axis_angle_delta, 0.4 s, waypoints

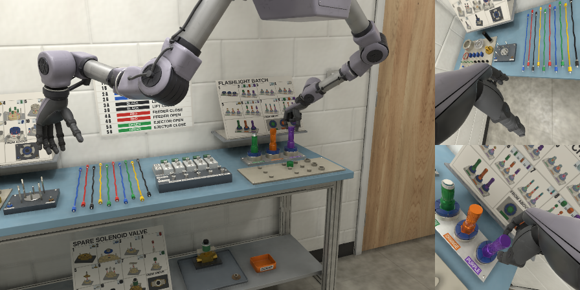R 291 -551 1006, -1 -1 -100, 95 -32 0, 22, tips 15 20 124, 23 72 125, 5 43 74, -11 40 66, -27 38 59. L 492 451 1140, -37 -5 -93, -93 -7 37, 96, tips 15 12 123, 26 -105 124, 5 -106 125, -16 -106 122, -40 -102 103. Base. Camera -441 945 1402, 60 -75 -28, -79 -61 -3

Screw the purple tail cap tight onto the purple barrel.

right position: 0.2 -0.1 0.0; rotation: 0.02 0.00 1.00 27.9; gripper: 2.3; thumb: 0.0 0.0 0.0; index: 0.0 -0.1 0.0; middle: 0.0 0.0 0.0; ring: 0.0 0.0 0.0; little: 0.0 0.0 0.0
left position: 0.0 0.0 0.0
base: 0.0 0.0 0.0
